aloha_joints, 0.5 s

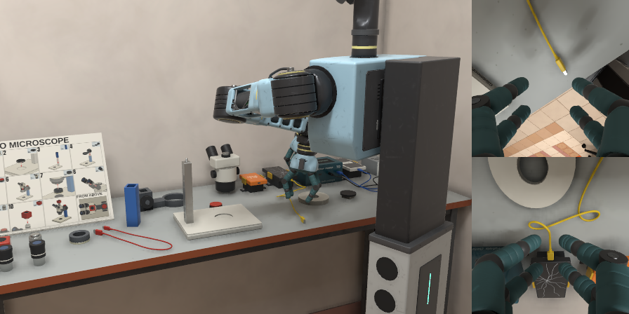R joints 20 38 -26 106 32 -94 -41, 494 -279 101, 25 -9 -96, 34 94 0, 18, tips 19 -17 131, 19 17 131, -19 17 131, -19 -17 131. L joints 80 -5 -109 95 78 -82 130, 308 -72 93, 4 15 -99, -89 -44 -10, 46, tips 19 31 131, 19 -31 131, -19 -32 131, -19 32 131. Torso joints 751. Base. Camera -658 1071 607, 72 -65 -25, -67 -74 -1
[1.400, -0.088, -1.897, 1.650, 1.362, -1.432, 2.265, 0.41, 0.019, 0.031, 0.131, 0.019, -0.031, 0.131, -0.019, -0.032, 0.131, -0.019, 0.032, 0.131, 0.343, 0.668, -0.451, 1.849, 0.557, -1.644, -0.711, 0.16, 0.019, -0.017, 0.131, 0.019, 0.017, 0.131, -0.019, 0.017, 0.131, -0.019, -0.017, 0.131, 0.751, 0.000, 0.000, 0.000]

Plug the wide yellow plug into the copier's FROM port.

[1.323, -0.049, -1.886, 1.639, 1.351, -1.364, 2.630, 0.41, 0.019, 0.031, 0.131, 0.019, -0.031, 0.131, -0.019, -0.032, 0.131, -0.019, 0.032, 0.131, 0.343, 0.668, -0.450, 1.851, 0.558, -1.646, -0.711, 0.17, 0.019, -0.018, 0.131, 0.019, 0.018, 0.130, -0.019, 0.017, 0.131, -0.019, -0.017, 0.131, 0.751, 0.000, 0.000, 0.000]
